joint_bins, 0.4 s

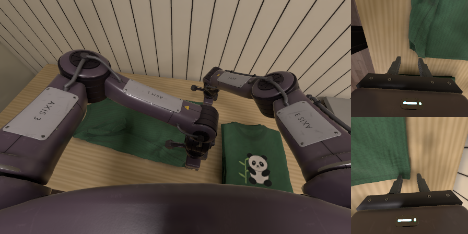R joints 76 8 -129 37 -43 9 -124, 666 -187 26, 25 -5 -97, 95 -20 26, 39. L joints 85 -3 -110 103 -72 -9 93, 293 -67 132, 0 0 -100, 98 -21 0, 47. Torso joints 839. Base. Head 0 58. Camera 126 -1 735, 53 0 -85, 0 -100 0

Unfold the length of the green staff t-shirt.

130 129 128 128 128 129 127 104 128 128 128 128 128 128 128 109 128 128 128 128 128 128
